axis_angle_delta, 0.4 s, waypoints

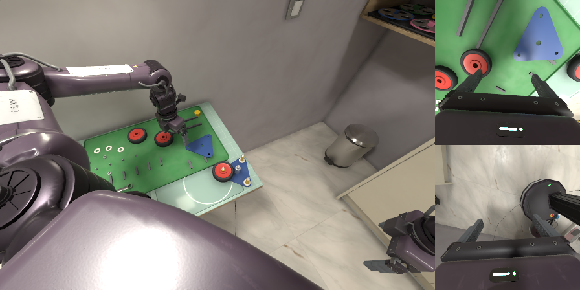R 365 -290 972, 0 1 -100, -97 25 0, 110. L 427 424 897, 0 -1 -100, -9 -100 1, 110. Base. Head 30 54. Camera 118 37 1472, 51 29 -81, 50 -87 0

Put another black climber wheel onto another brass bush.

right position: 0.0 0.0 0.0
left position: 0.4 8.3 -1.6; rotation: 0.03 -0.01 1.00 8.5
base: 0.0 0.0 0.0
head: -0.1 -0.1
